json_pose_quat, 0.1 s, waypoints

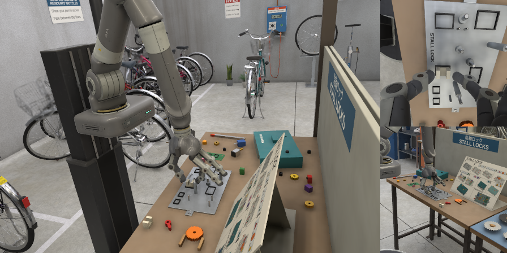R 401 -22 44, 4 0 -100, 99 13 4, 36, tips 0 -30 176, 30 122 159, 0 28 178, -30 122 159. Base. Camera 857 -758 599, -47 80 -38, 88 47 -10
{"arm": {"position": [0.401, -0.022, 0.044], "rotation": [0.015, 0.661, 0.750, 0.015], "gripper": 0.036, "thumb": [0.000, -0.030, 0.176], "index": [0.030, 0.122, 0.159], "middle": [0.000, 0.028, 0.178], "ring": [-0.030, 0.122, 0.159]}, "base": [0.000, 0.000, 0.000]}

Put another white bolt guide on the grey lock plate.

{"arm": {"position": [0.400, -0.025, 0.079], "rotation": [0.014, 0.662, 0.750, 0.015], "gripper": 0.035, "thumb": [0.000, -0.031, 0.176], "index": [0.030, 0.124, 0.157], "ring": [-0.030, 0.124, 0.157]}}
